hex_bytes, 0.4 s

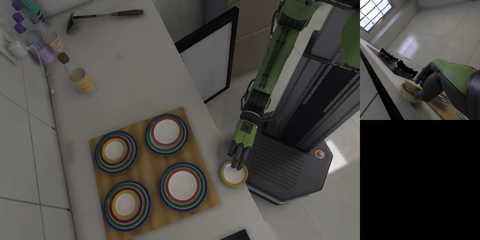R 94 808 209, -32 67 -67, -29 -74 -60, 17, tips 15 29 124, 24 61 125, 6 61 125, -10 41 64. Base. Camera 1254, -10 90 42, 99 11 0

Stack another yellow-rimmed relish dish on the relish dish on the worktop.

8077DF7A780080B7F6BAA80B7D08017F784A80880683E8018017F980D800800800
